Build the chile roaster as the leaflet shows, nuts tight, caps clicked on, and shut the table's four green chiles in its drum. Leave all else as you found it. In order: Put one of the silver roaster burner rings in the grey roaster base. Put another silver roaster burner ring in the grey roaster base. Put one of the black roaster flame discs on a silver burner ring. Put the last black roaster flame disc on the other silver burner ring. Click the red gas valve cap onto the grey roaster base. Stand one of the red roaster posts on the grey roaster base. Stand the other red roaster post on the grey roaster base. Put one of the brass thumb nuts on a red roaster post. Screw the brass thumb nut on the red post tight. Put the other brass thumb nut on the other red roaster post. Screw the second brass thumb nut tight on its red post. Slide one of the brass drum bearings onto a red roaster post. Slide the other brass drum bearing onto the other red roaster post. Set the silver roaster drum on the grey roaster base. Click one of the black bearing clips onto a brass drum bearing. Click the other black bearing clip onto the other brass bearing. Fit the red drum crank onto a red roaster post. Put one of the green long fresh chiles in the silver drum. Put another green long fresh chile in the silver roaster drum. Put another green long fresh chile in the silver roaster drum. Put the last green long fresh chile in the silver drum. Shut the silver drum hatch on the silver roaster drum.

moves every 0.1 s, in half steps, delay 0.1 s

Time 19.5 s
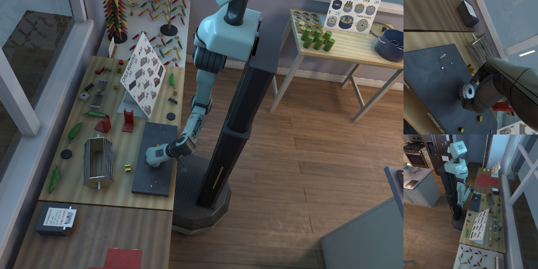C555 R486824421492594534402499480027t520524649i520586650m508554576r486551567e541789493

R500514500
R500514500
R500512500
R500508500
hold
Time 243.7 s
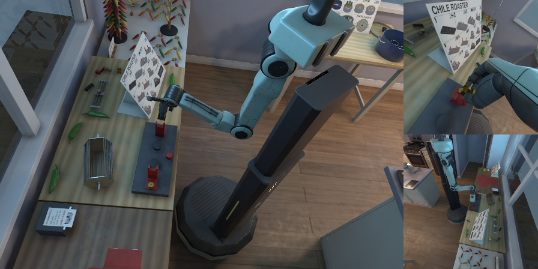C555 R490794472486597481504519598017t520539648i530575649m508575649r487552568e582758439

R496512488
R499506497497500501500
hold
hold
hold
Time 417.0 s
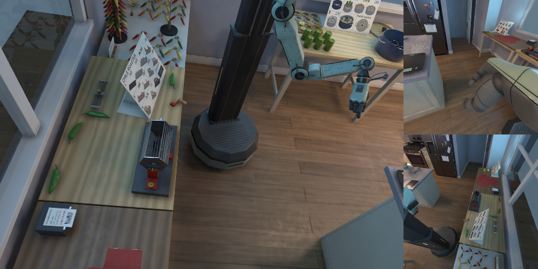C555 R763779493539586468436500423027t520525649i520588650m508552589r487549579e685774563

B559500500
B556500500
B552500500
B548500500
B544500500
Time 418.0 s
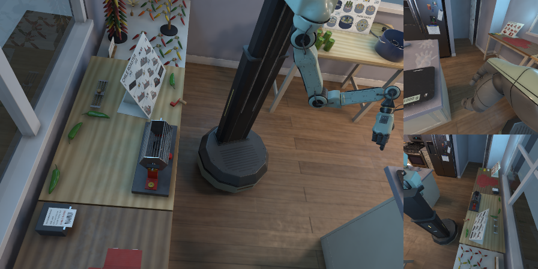C555 R778779445539587468436500423027t520525649i520588650m508552589r487549579e701774513

B512500500
hold
B501500498
B500500493
B500500486
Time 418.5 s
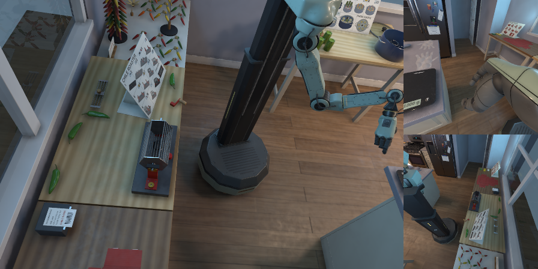C555 R779779441539586468436500423027t520525649i520588650m508552589r487549579e702774508

B500500479
R498500496 B500500472
B500500466
R498500498 B500500460
B500500455
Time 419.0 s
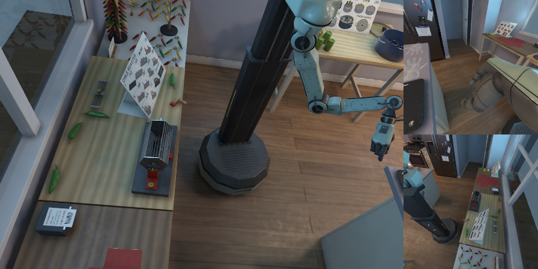C555 R770779429536586465430500429027t520525649i520588650m508552589r487549579e699774502

B500500450
B500500445
B500500442
B500500439
B500500436
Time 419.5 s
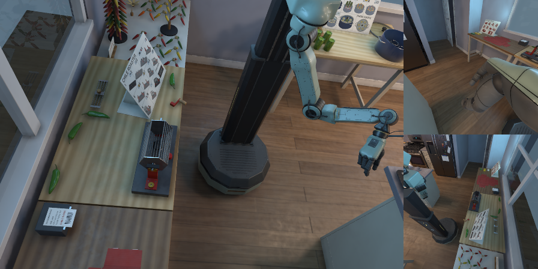C555 R744779406528586458417500444027t520525649i520588650m508552589r487549579e689774491

B500500434
B500500433
B500500432
R498498501 B500500432
B500500433
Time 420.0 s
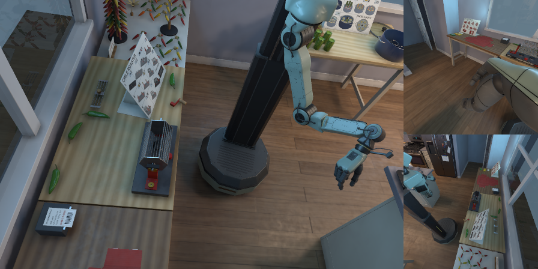C555 R702779382516586452405500469027t520525649i520588650m508552589r487549579e675774481

B500500435
B500500437
B500500440
R500500500 B500500443
B500500447
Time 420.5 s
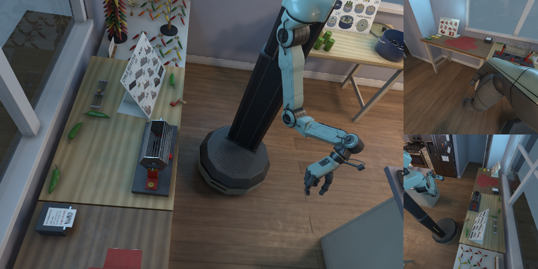C555 R661779372504586450400500493027t520525649i520588650m508552589r487549579e658774474

B500500451
B500500457
R502500501 B500500463
B500500468
R503500500 B500500474
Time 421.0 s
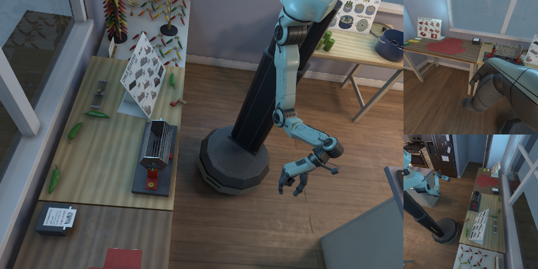C555 R632779371495586450400500510027t520525649i520588650m508552589r487549579e645774472

B500500481
B500500488
R503500499
hold
hold
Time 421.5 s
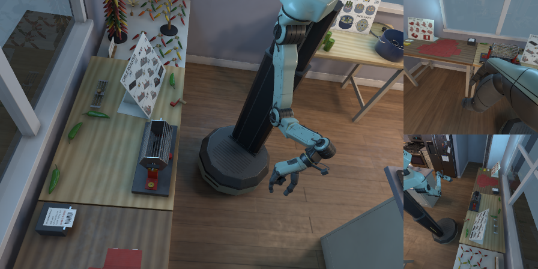C555 R623779372493586450401500515027t520525649i520588650m508552589r487549579e641774472

hold
hold
R487506513503500499500
R472512527505500499500
R451522545509500501500
R435530561513500501500
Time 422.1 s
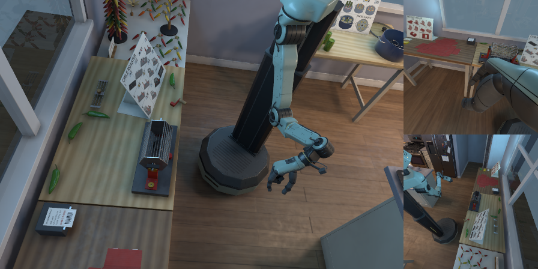C555 R621780374493587452401500515027t520525649i520588650m508552589r487549579e640775474

R422534574516500500500
R413538581516500500500
R411540584518500501500
R412538587519502500500
R415538586519502500500
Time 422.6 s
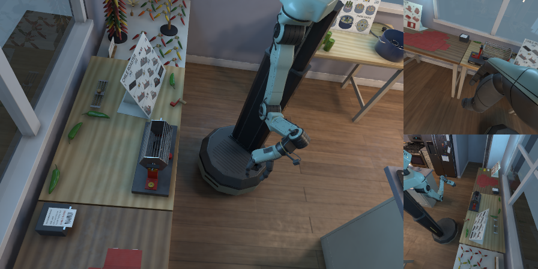C555 R600790395493593465401498514027t520525649i520588650m508552589r487549579e630784488

R416536587519502500500
R417534590519504500500
R416532592521506501500
R418530593522506499500
R418528593522508499500
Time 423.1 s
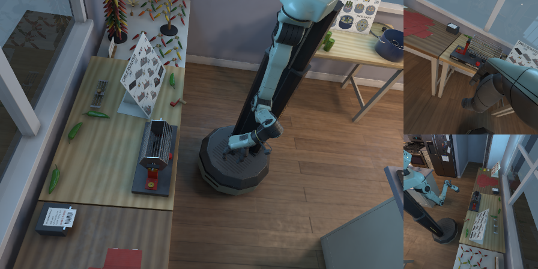C555 R576800421494598482401497516027t520525649i520588650m508552589r487549579e623789504

R419528594522510499500
R422528598523510497500
R422526598524512496500
R423524600524512496500
R424524601525514494500
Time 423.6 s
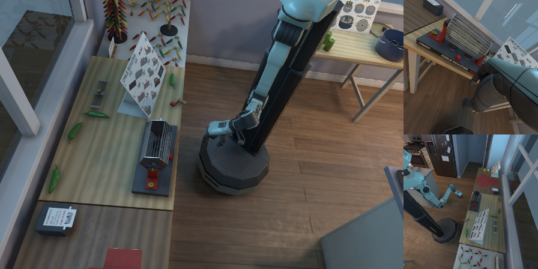C555 R557807446497600500403497522027t520525649i520588650m508552589r487549579e619791513

R425522600525514494500
R426522602525514494500
R426522602525514494500
R428520603523514493500
R427518605524514491500
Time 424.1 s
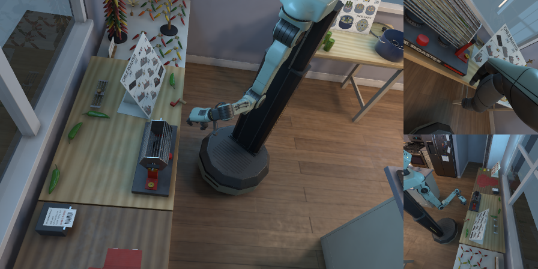C555 R535814478507597524406498535027t520525649i520588650m508552589r487549579e615791516

R427518605523512493500
R427516605521510492500
R428518606521510492500
R428520606521508492500
R432522599521508492500
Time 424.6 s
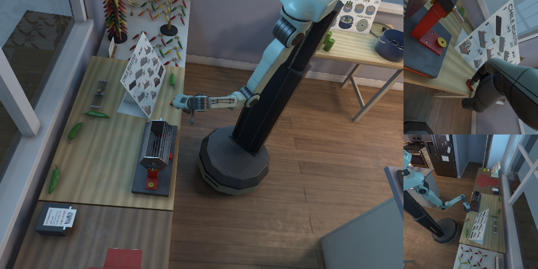C555 R516819508521589541411500546027t520525649i520588650m508552589r487549579e605789516

R439524585522508490500
R456528557520506491500
R474526531516504493500
R487516513511502497500
hold
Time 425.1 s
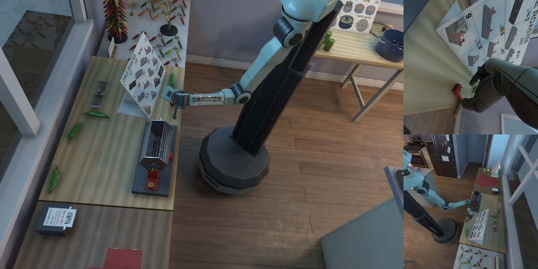C555 R504826528532579552414501552027t520525649i520588650m508552589r487549579e592786516

R498500499502500501500
hold
hold
hold
hold
hold
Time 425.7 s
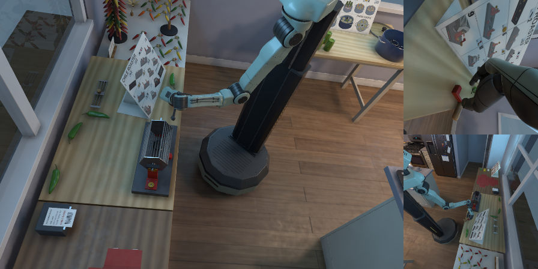C555 R503827529533577555415500552027t520525649i520588650m508552589r487549579e591785515

hold
R502500501
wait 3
R500516500499502497500
R502530501
R502532501500502500500
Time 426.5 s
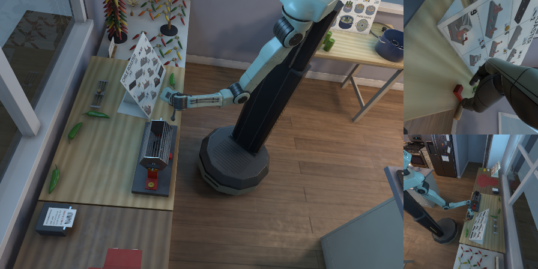C555 R503829529535576555415501553027t520525649i520588650m508552589r487549579e591785515

R500532500
R500528500
R500524500
R500514500
hold
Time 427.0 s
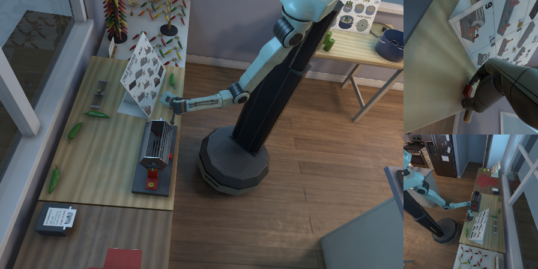C555 R503837530535576554416500554027t519525649i520588650m508552589r487549579e591785515

hold
Rt500504500i500497500
Rt500505500i500495500
Rt500505500
Rt500505500i500495500
Rt500504500i500495500
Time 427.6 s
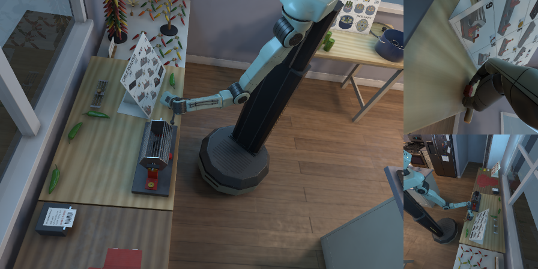C555 R503837530535576554415500553020t519530649i520584650m508552589r487549579e591785515

Rt500504500i500495500
Rt500504500i501494500
Rt500505500i501494500
Rt500501500i501493500
Rt501502499i501495499
